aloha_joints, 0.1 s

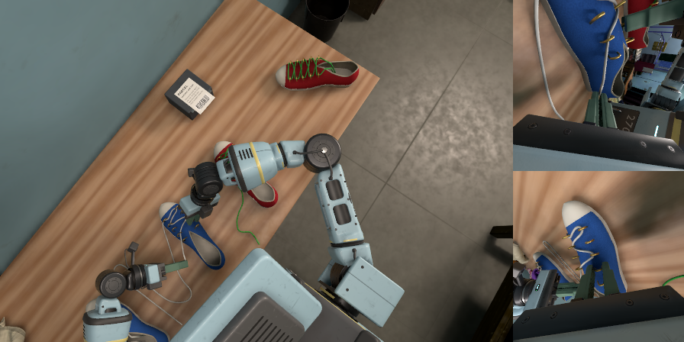R joints 128 45 -95 100 116 -61 67, 531 -114 81, -3 57 -82, -34 -78 -53, 15. L joints 111 28 -81 84 136 -78 5, 470 10 77, -54 -65 -53, -39 -36 84, 3. Torso joints 312. Base. Camera 350 -181 1175, 10 -16 -98, -80 -60 1
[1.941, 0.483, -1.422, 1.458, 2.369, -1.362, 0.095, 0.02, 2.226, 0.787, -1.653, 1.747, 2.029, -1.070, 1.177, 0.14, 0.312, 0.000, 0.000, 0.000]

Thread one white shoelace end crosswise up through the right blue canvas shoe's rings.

[1.932, 0.507, -1.420, 1.495, 2.379, -1.348, 0.131, 0.00, 2.226, 0.787, -1.652, 1.746, 2.029, -1.071, 1.176, 0.00, 0.312, 0.000, 0.000, 0.000]
